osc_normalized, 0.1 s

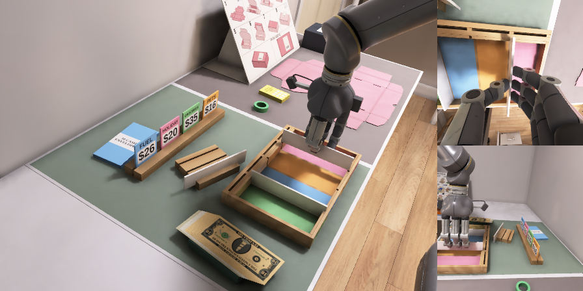R 429 -263 75, -1 -10 -99, -6 -99 10, 0, tips 0 -11 175, 30 10 178, 0 10 178, -30 9 178. Camera 330 522 602, 33 -73 -60, -87 -48 10

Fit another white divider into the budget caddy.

[0.002, -0.001, -0.032, -0.004, -0.005, 0.000, 1.00, 0.000, 0.000, 0.000, 0.000, 0.000, 0.000, 0.000, 0.000, 0.000, 0.000, 0.000, 0.000]
